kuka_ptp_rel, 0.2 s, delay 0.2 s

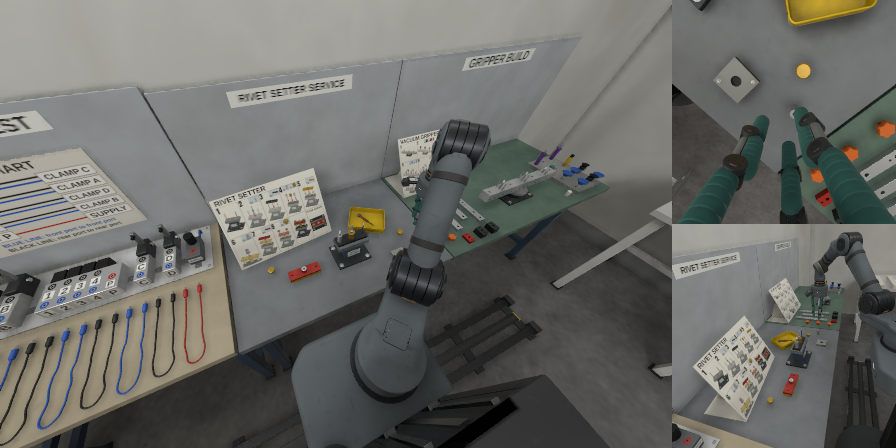R joints 50 -3 36 94 -15 59 27, 437 -405 161, 0 1 -100, 100 1 0, 33. Torso joints 791. Camera 11 137 822, 60 -26 -75, -40 -92 0

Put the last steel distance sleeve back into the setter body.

PTP_REL {A1 0.05, A2 0.69, A3 5.11, A4 -0.83, A5 1.53, A6 -5.07, A7 0.65}
